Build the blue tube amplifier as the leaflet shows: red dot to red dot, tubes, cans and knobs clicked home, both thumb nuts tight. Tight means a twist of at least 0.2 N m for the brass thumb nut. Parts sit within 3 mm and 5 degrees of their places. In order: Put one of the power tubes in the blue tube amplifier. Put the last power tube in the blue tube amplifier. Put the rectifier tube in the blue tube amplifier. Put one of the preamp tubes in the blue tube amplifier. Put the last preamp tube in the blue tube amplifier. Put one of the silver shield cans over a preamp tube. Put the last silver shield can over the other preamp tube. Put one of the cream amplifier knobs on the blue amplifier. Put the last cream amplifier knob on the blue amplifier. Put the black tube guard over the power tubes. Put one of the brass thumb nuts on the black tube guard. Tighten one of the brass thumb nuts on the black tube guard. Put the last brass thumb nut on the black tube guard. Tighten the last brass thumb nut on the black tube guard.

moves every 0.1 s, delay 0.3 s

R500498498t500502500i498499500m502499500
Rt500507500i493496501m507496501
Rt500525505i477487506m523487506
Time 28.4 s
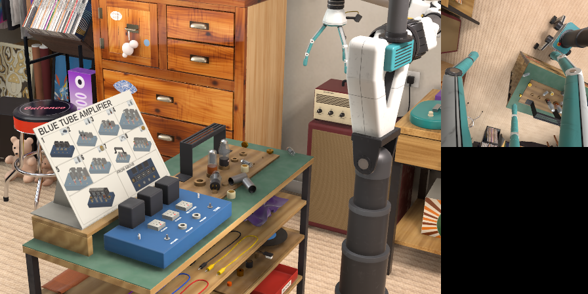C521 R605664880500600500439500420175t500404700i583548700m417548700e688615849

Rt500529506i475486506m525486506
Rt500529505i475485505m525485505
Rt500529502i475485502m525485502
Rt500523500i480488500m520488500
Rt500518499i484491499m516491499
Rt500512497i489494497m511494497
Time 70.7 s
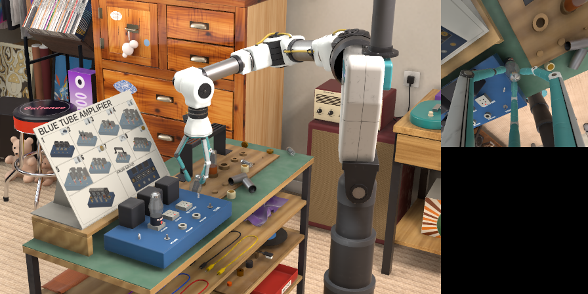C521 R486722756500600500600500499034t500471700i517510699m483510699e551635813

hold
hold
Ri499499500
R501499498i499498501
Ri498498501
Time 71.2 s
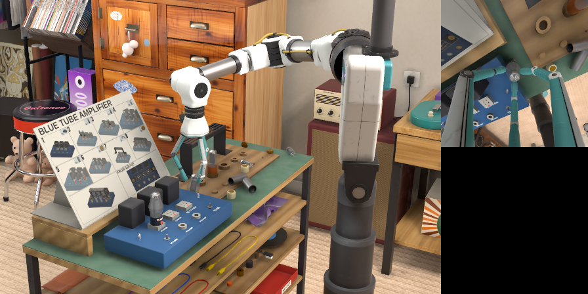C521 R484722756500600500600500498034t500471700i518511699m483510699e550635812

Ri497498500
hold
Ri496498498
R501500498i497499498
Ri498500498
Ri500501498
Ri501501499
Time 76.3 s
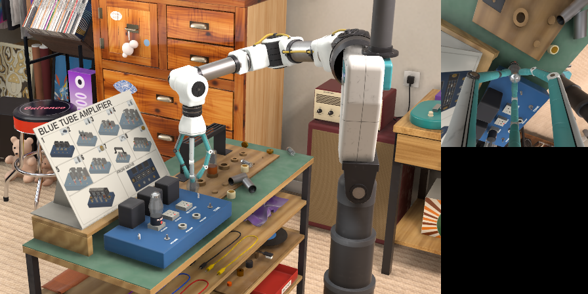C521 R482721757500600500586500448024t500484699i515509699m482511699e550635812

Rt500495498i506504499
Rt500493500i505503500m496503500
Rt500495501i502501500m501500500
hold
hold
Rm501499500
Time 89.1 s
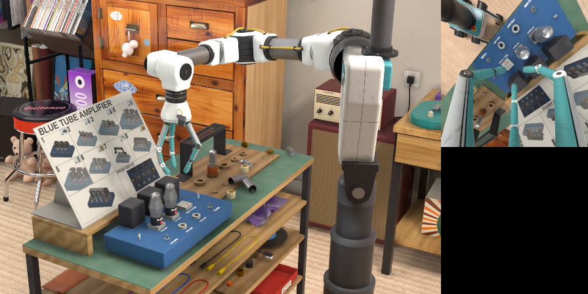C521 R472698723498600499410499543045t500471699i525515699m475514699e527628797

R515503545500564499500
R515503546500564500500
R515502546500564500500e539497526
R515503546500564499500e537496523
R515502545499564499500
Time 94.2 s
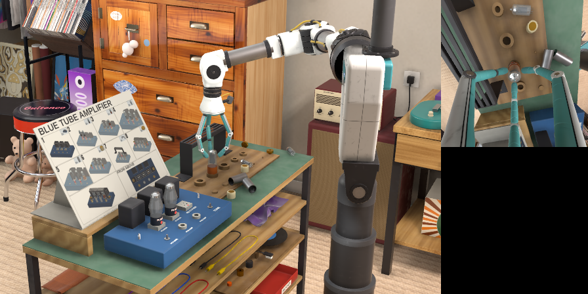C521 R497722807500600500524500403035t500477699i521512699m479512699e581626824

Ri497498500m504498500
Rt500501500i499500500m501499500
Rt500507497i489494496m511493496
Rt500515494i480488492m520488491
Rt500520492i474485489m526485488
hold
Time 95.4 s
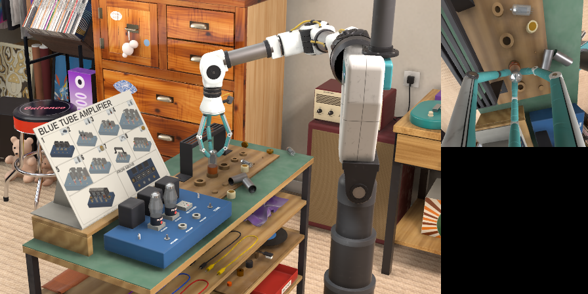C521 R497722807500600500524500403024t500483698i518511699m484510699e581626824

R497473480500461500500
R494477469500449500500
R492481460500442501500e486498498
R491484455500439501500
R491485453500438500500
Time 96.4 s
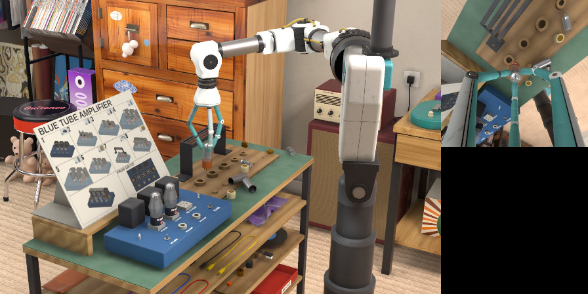C521 R492708785500600500599500487024t500483698i518511699m484510699e572626822

R491486452500437501500e471499490
R491486452500437501500
R491486452501438501500
R490485452501438501500
R490485452501438501500
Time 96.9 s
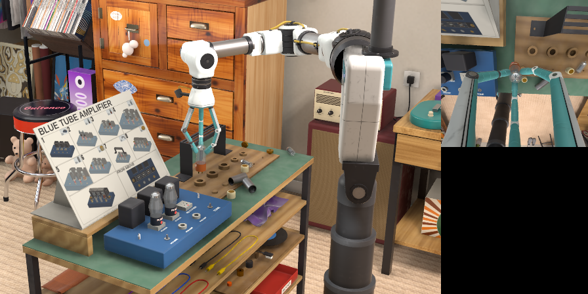C521 R488703768499600499580501560024t500483698i518511699m484510699e563627819

R490485452501437501500
R491485452501437501500
R491486452501437501500
R491486453501438501500
R490486453501438501500
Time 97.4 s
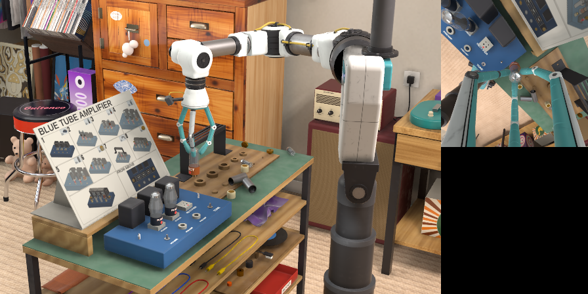C521 R483697748498600499498501600024t500483698i518511699m484510699e546627811

R491487454501438501500e468495475
R492492457501437501500e471495476
R493499463501438501500t500516495i474485489m526486489e477498480
R495512473501440501500e485503486
R498522483501445501500
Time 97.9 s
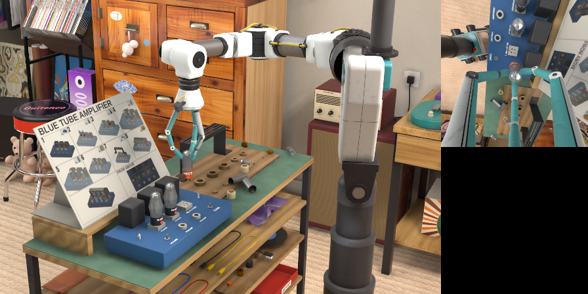C521 R479693730498600499423499564024t500483698i518511699m484510699e532625802

R499526491501458501500
R501525496500472501500
R501517498500485500500
R501509499
hold
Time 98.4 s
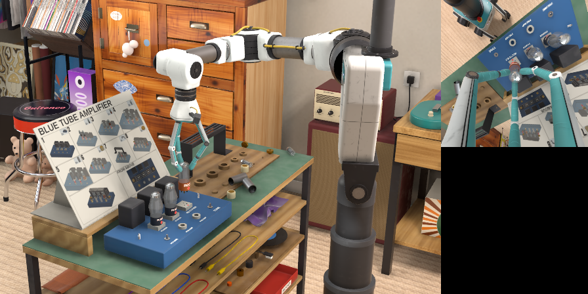C521 R477700723498600499400498501024t500483698i518510699m484510699e528628797

hold
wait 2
R500501499
R500503499
R500508499
R500512499
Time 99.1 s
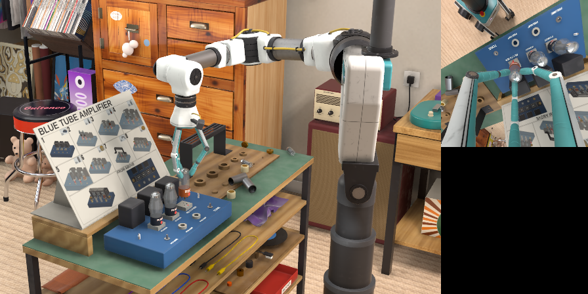C521 R477703723498600499400498495024t500483698i518510699m484510699e528629797

R501513499
R501512499
hold
hold
hold
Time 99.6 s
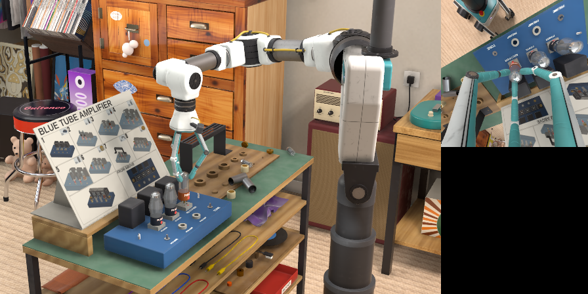C521 R477707723498600499400498495024t500483698i518510699m484510699e528631797

hold
hold
R501502499t500527489i460478479m538479480
R501505499t500537483i449472469m549473470
R501507499t500538483m550472469
R501507499i449471469
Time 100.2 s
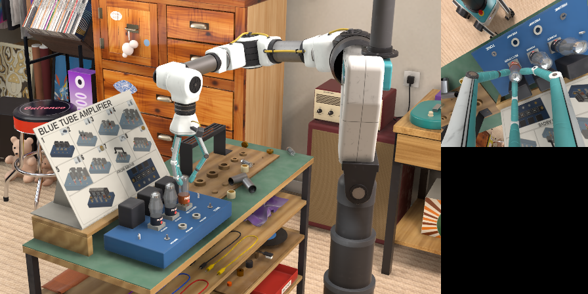C521 R477708723498600499400498495024t500483698i517510698m484510699e528631797

R501508499t500536484m551472469
R501509499i449470468
R501511500
R501513500
R501513500t500538482i451471471m549471470
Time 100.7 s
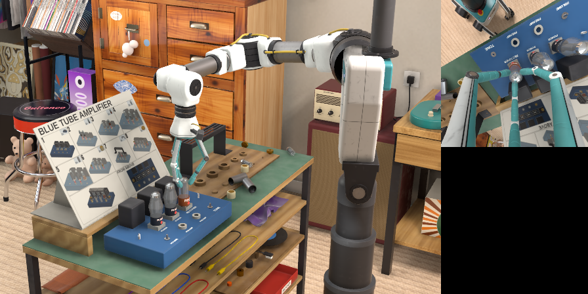C521 R477710723497600498400497495023t500484697i517511698m485510698e528632797

hold
R500512500
hold
hold
R500506500
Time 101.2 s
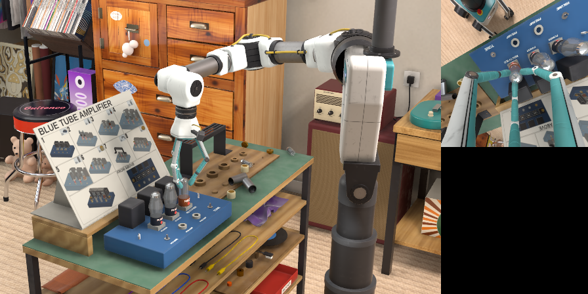C521 R477711723497600498400497495023t500484697i517511698m485510698e529633797

R501501500
R501498500
R501496500
R501496500
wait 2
Rt500508496i479488491m520488491
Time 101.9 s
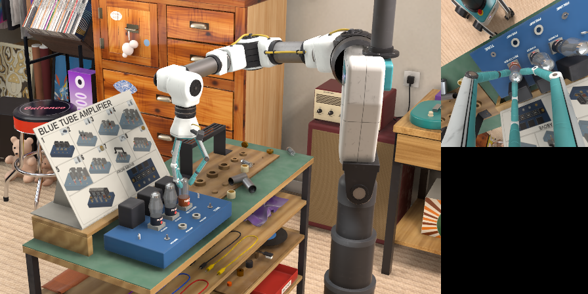C521 R477710723498600499400498495023t500484697i517511698m485510698e529632797

Rt500483501i512507500m486508500
Rt500483501i514508499m487508499
Rt500481501i514510499m487509499
Rt500480501i506504501m494504501
Rt500488501i496498502m502498502
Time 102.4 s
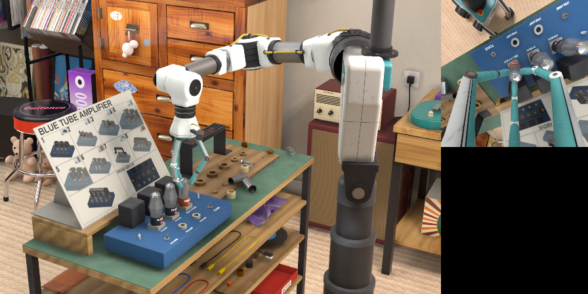C521 R477710723498600499400498495026t500481697i519510698m484509698e529632797

Rt500494501i492495502m504496502
Ri493495501m505496501
hold
hold
hold
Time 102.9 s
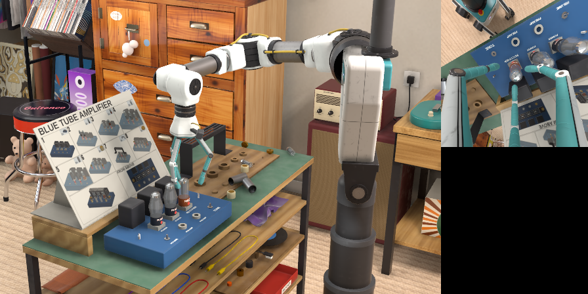C521 R477710723498600499400498495057t500455699i526515699m475515699e529632797

R501487498500501500500
R503475501500502500500
R510467512500507500500
R520469526500512500500
R531481544500517500500
R540496557500518500500
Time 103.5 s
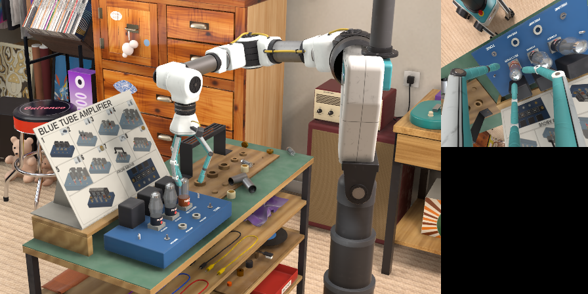C521 R477707723498600499400498496053t500455699i523514699m477513699e529631797

R545507565500519499500
R547512568500518499500
R547513569500518499500
R548513569501518499500
R548513568501518499500
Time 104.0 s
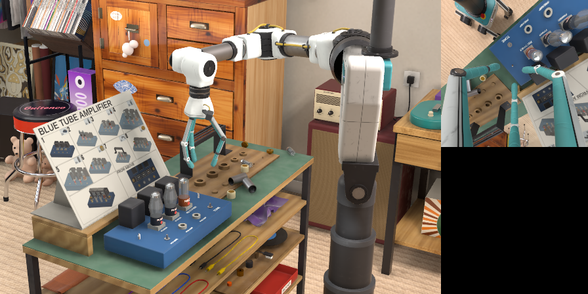C521 R488701740497600499401498516053t500455699i523514699m477513699e545627811

R548513568501518499500
R548513568500518499500
R548513569500519499500
R548514569500519499500
R548513569500519500500
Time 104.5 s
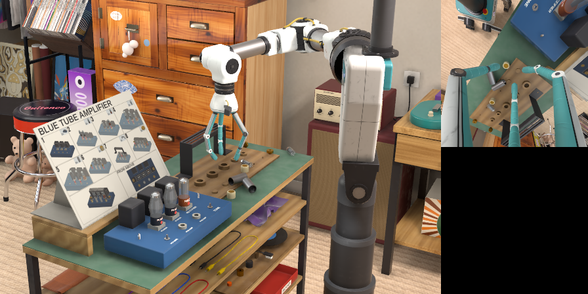C521 R509707771498600499410498543053t500455699i523514699m477513699e583623825

R547513569500518500500
R548513569501518500500e561480491
R548513569501518499500
R547513569501518500500
R548514569500518500500
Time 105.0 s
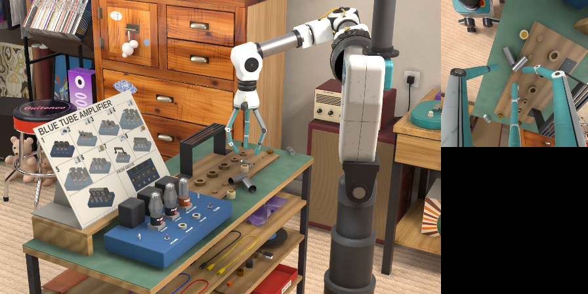C521 R527713799499600499423499564053t500455699i523514699m477513699e612613824

R548514570500518500500
R548514570501519500500e527492490
R548513570501519500500e523495491
R548513569501518500500e517498493
R548513569501518499500e510501496
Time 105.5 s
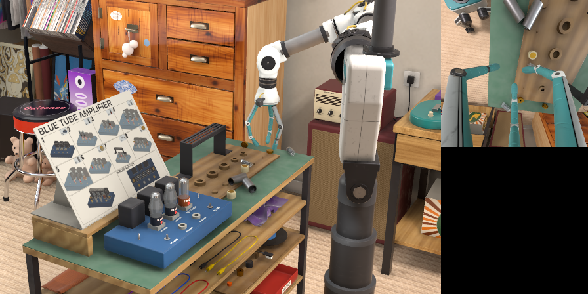C521 R544719824499600499440500580053t500455699i523514699m477513699e626608820

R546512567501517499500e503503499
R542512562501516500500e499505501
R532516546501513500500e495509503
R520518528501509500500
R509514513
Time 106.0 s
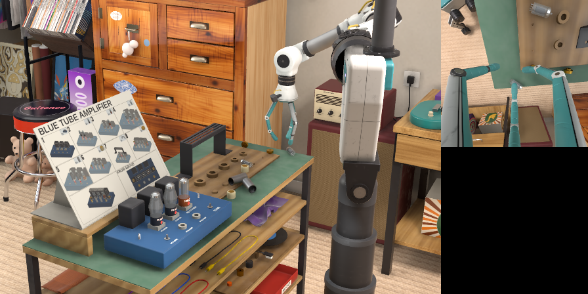C521 R564725855500600499464500593053t500455699i523514699m477513699e633607818

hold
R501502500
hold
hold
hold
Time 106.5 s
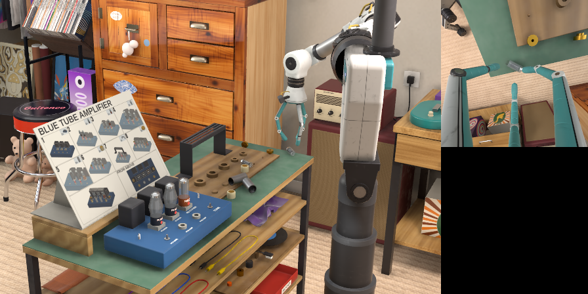C521 R571731865500600500473500596053t500455699i523514699m477513699e631609818

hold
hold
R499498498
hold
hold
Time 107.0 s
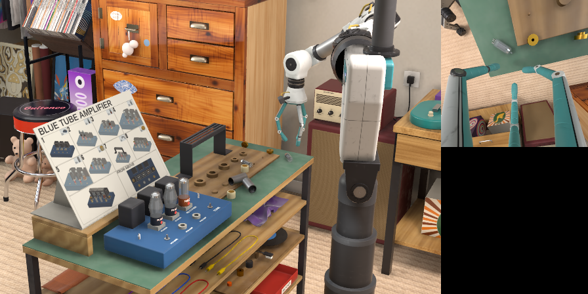C521 R571731865500600500473500596053t500455699i523514699m477513699e631609818

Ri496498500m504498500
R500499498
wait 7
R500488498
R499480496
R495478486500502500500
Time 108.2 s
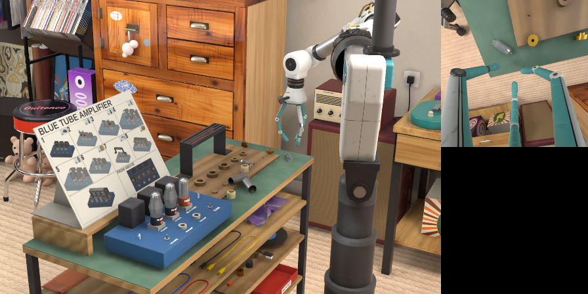C521 R571731865500600500473500596047t500455699i520511699m481511699e631609818

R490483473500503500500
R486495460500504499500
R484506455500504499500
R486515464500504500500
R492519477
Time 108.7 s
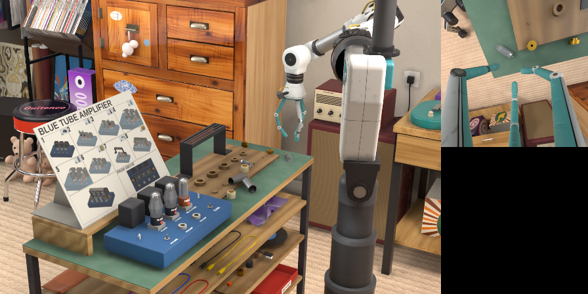C521 R569725861500600500475500597047t500455699i520511699m481511699e634607817

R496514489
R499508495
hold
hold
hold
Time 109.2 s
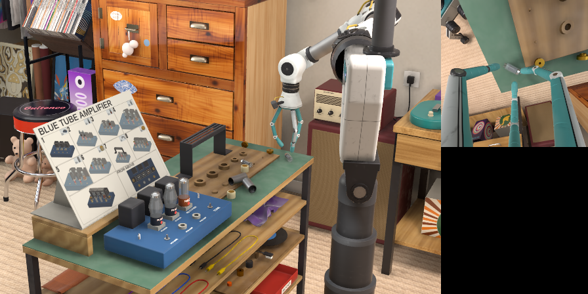C521 R565731850500600500479499598047t500455699i520511699m481511699e632606818

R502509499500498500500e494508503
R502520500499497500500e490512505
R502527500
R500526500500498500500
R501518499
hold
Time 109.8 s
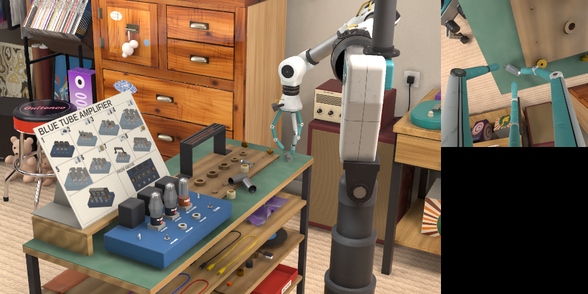C521 R565735850500600500477500597047t500455699i520511699m481511699e630608819

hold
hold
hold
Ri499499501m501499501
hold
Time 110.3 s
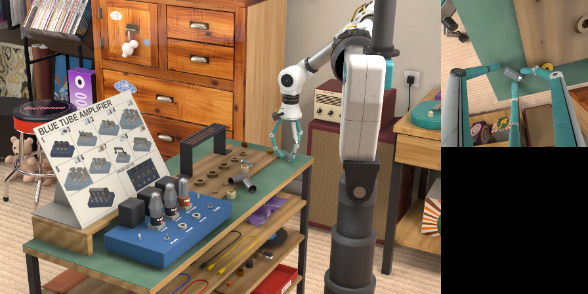C521 R565741850500600500476500597047t500455699i520511699m481511699e627610820

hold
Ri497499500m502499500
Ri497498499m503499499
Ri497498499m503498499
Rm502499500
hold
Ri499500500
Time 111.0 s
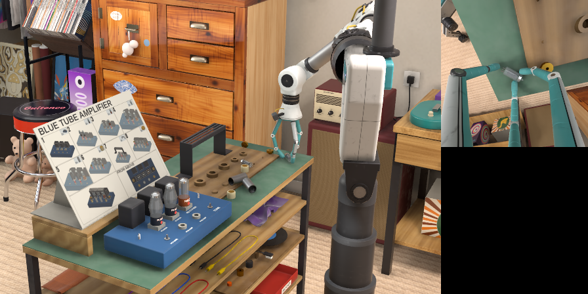C521 R565741850500600500476500597043t500455699i516510700m483510700e627610820

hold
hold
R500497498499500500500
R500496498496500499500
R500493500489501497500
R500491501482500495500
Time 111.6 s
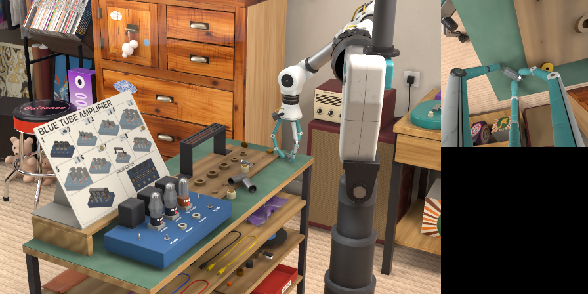C521 R565741850500600500476500597042t500455699i516509700m484509700e627610820

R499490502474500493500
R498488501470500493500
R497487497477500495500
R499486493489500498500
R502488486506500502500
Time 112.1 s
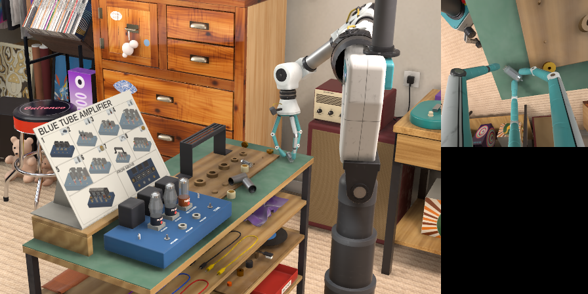C521 R566739849507597475477526594042t500455699i516509700m484509700e619614823

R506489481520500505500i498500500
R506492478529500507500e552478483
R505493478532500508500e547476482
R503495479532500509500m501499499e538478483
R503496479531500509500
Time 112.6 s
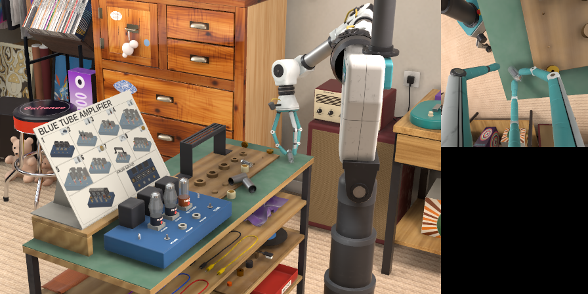C521 R567735845506598481477520595041t500455699i515509700m484509700e626611821

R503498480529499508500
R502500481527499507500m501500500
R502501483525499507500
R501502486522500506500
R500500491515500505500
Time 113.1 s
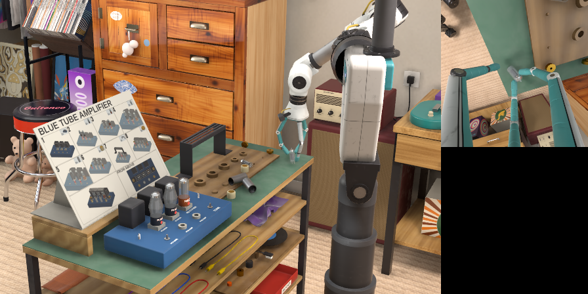C521 R568735841496598519476480595041t500455699i515509700m484509699e636603816

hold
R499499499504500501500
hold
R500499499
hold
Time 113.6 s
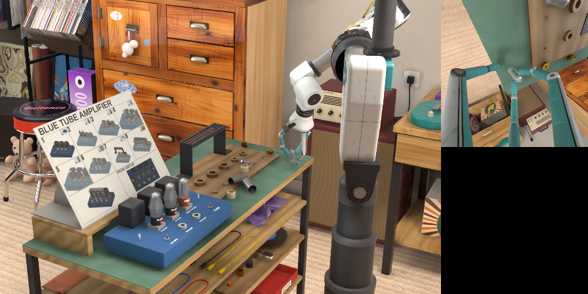C521 R568735838489591541478457588041t500455699i515509700m484509700e638604815

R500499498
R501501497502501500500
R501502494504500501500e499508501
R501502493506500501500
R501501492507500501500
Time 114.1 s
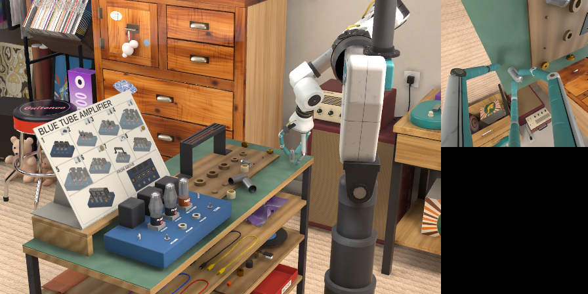C521 R568735838490590542478456587041t500455699i515509700m484509700e637604815

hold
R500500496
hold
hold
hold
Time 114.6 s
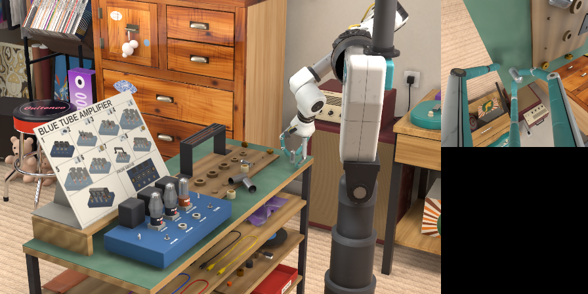C521 R569735837489587549479450584041t500455699i515509700m484509700e637607816

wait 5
Rt500508501i507504500m493504500
hold
Rt500509501i507504500m493504500
R500499499t500509500i502501500m499501500
Rt500510500i499499500m501499500
Rt500510500m502499500
